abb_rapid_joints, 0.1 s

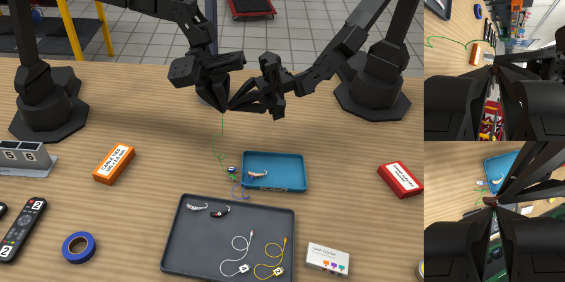R joints 67 16 79 -9 63 91, 287 -7 189, 27 30 -91, 32 87 38, 4. L joints 56 4 126 135 34 122, 271 19 184, 18 -96 -23, 0 -24 97, 8. Camera 826 -71 633, -71 6 -71, 9 100 -1
T_ROB_R: MoveAbsJ [67.0,15.5,79.3,-8.7,62.7,91.2], vmax, fine, tool0;
T_ROB_R: g_MoveTo 3.8;
T_ROB_L: MoveAbsJ [55.8,3.8,126.0,135.1,33.5,121.6], vmax, fine, tool0;
T_ROB_L: g_MoveTo 7.7;

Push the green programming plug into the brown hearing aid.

T_ROB_R: MoveAbsJ [66.9,15.5,79.3,-8.7,62.6,91.2], vmax, fine, tool0;
T_ROB_R: g_MoveTo 0.0;
T_ROB_L: MoveAbsJ [55.8,3.9,125.9,135.2,33.5,121.7], vmax, fine, tool0;
T_ROB_L: g_MoveTo 0.0;
